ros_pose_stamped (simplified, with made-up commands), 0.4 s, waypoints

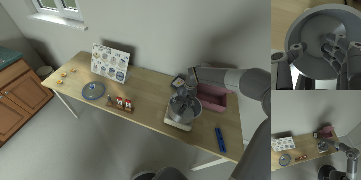R 543 351 193, 3 2 -100, 58 -81 0, 44, tips 0 -35 176, 30 33 178, 0 32 178, -30 33 178. Base. Head 48 51. Camera -8 213 908, 42 47 -78, 74 -67 0
pose: {position: {x: 0.5435, y: 0.3507, z: 0.1933}, orientation: {x: -0.952, y: -0.307, z: -0.020, w: 0.007}}
gripper: {position: 0.0436}
thumb: {thumb_x: 0.0000, thumb_y: -0.0349, thumb_z: 0.1761}
index: {index_x: 0.0303, index_y: 0.0326, index_z: 0.1781}
middle: {middle_x: 0.0000, middle_y: 0.0320, middle_z: 0.1780}
ring: {ring_x: -0.0303, ring_y: 0.0325, ring_z: 0.1781}
base: {forward: 0.0000, left: 0.0000, turn_left: 0.000}
head: {pan: 0.836, tilt: 0.890}

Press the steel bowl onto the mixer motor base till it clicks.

pose: {position: {x: 0.5416, y: 0.3529, z: 0.1715}, orientation: {x: -0.952, y: -0.307, z: -0.016, w: 0.005}}
gripper: {position: 0.0439}
thumb: {thumb_x: 0.0000, thumb_y: -0.0352, thumb_z: 0.1761}
index: {index_x: 0.0303, index_y: 0.0322, index_z: 0.1781}
middle: {middle_x: 0.0000, middle_y: 0.0320, middle_z: 0.1779}
ring: {ring_x: -0.0303, ring_y: 0.0322, ring_z: 0.1781}
